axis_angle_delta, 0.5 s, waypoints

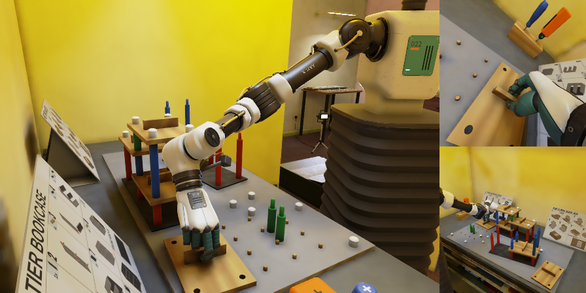R 405 -600 42, 0 -1 -100, 90 43 0, 6, tips 15 36 124, 24 57 125, 7 57 125, -10 42 57, -22 41 52. Base. Camera 952 -566 450, -96 -1 -30, -1 100 1

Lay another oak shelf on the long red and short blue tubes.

position: 0.1 0.0 2.4; gripper: 0.0; thumb: 0.3 2.4 -1.0; index: -0.2 -1.1 -0.5; middle: -0.1 -1.3 -0.6; ring: 0.0 0.1 -0.2; little: 0.0 0.1 -0.2
base: 0.0 0.0 0.0
